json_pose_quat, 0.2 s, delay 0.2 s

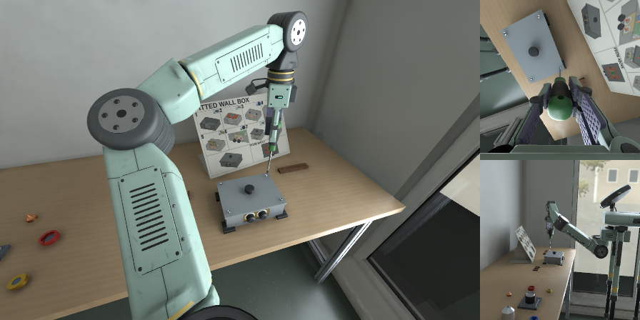R 657 -243 243, 0 0 -100, 93 -38 0, 31. Base. Head -16 37. Camera 239 -24 492, 77 -21 -61, -27 -96 0
{"arm": {"position": [0.657, -0.243, 0.243], "rotation": [0.001, 0.830, 0.558, 0.000], "gripper": 0.031}, "base": [0.000, 0.000, 0.000], "head": [-0.272, 0.652]}

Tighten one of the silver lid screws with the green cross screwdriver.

{"arm": {"position": [0.658, -0.240, 0.230], "rotation": [0.001, 0.869, 0.496, -0.001], "gripper": 0.000}, "head": [-0.271, 0.652]}
